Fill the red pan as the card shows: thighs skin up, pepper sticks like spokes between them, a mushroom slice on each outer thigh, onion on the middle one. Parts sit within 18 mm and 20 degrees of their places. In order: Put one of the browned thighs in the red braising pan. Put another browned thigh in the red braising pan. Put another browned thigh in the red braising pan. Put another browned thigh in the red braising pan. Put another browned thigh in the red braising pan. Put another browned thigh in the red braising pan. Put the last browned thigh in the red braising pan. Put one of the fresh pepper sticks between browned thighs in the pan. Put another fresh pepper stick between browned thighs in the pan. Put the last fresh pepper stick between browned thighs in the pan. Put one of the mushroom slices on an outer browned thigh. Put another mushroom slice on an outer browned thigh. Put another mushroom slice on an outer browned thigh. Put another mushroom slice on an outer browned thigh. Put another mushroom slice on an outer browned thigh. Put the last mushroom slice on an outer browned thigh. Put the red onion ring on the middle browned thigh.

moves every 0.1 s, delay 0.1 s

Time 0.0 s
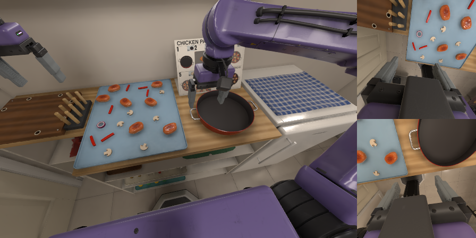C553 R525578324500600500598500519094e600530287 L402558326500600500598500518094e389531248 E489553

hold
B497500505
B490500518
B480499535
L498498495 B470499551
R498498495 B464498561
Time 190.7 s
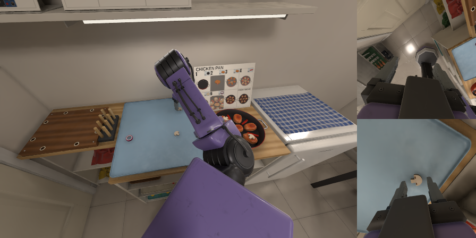C549 R505654408500600500574500567054e497550341 L365559232500600500559500581094e409532166 E446549

R500507500
R500504500
hold
hold
hold
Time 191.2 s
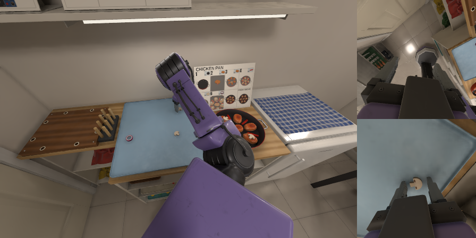C549 R505656408500600500574500567054e497551342 L365559232500600500559500581094e409532166 E446549

R500500500500501500473
hold
hold
hold
R500496500
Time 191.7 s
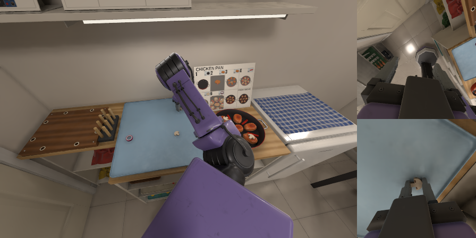C549 R505656408500600500575500566030e497551342 L365559232500600500559500581094e409532166 E446549

R500490500500500500497
R501477499500499501497e499486492
R504462496
R514455489500496500500
R529459478500492500500
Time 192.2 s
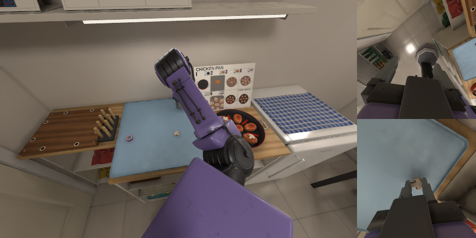C549 R506647407500600500574500568030e498545338 L365559232500600500559500581094e409532166 E446549

R545471470500487500500
R557485466500484500500e522468487
R564494467500483500500
R568499469499482499500
R569500471499482499500
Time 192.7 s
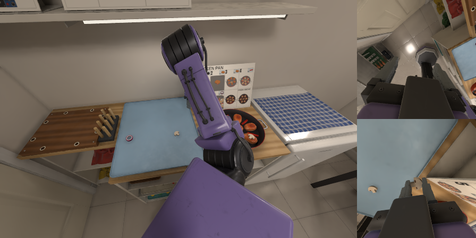C549 R527639395499600501558500581030e507531333 L365559232500600500559500581094e409532166 E446549

R570501472499482499500e538485502
R570501473500482500500e540488502
R571501475500482500500
R571501475500482500500
R571501475500482499500
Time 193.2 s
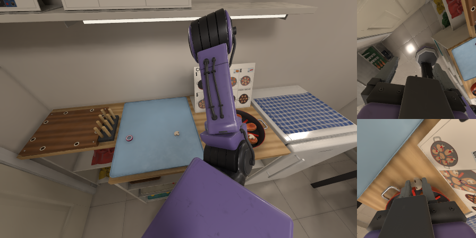C549 R553639386499600500538500592030e520527333 L365559232500600500559500581094e409532166 E446549

R570501475500483499500e542497500
R570501475500483499500e534502503
R570500475499483499500e526508508
R571500476500482499500e522512511
R570500476500482500500e523515513
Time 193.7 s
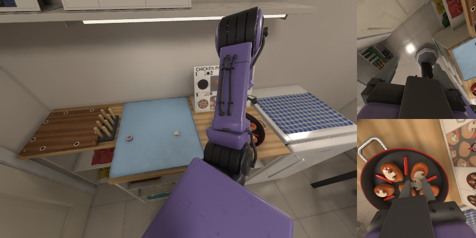C549 R584639374499600500512500599030e539527335 L365559232500600500559500581094e409532166 E446549

R570500476500482500500e527516511
R566502478500483499500e532515508
R558506480500485499500e530517508
R544509485500489499500e523518509
R528512490500493499500e516516508
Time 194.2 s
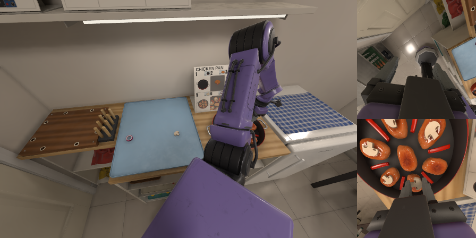C549 R610641366499600500489500599030e550534339 L365559232500600500559500581094e409532166 E446549

R514511496e509510505
Re505505502
hold
hold
hold
